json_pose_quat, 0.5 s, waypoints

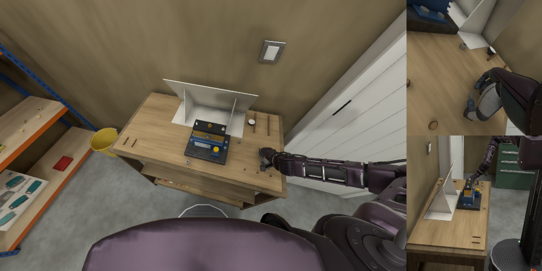R 390 -293 13, 0 0 -100, 100 3 0, 15, tips 14 20 91, 14 58 91, 5 37 62, -8 34 55, -18 33 50. Base. Head 0 57. Camera 120 -3 653, 54 0 -84, 0 -100 0
{"arm": {"position": [0.390, -0.293, 0.013], "rotation": [0.001, -0.696, -0.718, 0.000], "gripper": 0.015, "thumb": [0.014, 0.020, 0.091], "index": [0.014, 0.058, 0.091], "middle": [0.005, 0.037, 0.062], "ring": [-0.008, 0.034, 0.055], "little": [-0.018, 0.033, 0.050]}, "base": [0.000, 0.000, 0.000], "head": [0.001, 0.997]}

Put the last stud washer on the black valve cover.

{"arm": {"position": [0.389, -0.293, 0.011], "rotation": [0.001, -0.696, -0.718, 0.001], "gripper": 0.007, "thumb": [0.014, 0.025, 0.091], "index": [0.014, 0.052, 0.092], "middle": [0.005, 0.037, 0.061]}, "head": [-0.001, 0.997]}
